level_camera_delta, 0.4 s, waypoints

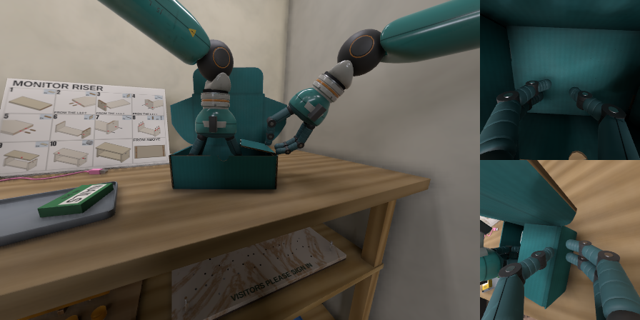R 91 52 412, -56 75 34, 83 51 23, 17, tips 0 -17 144, 12 17 146, -12 17 147. L -56 116 367, -3 100 7, 100 3 -2, 33, tips 0 23 145, 12 -21 146, -12 -34 147. Base. Head -3 13. Camera 136, 0 22 97, 100 0 0

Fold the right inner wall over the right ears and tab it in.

R494517502499515467506t500494503i500500500m500500500 L499513501500500498485t500501501i500498500m500512500 B500500500
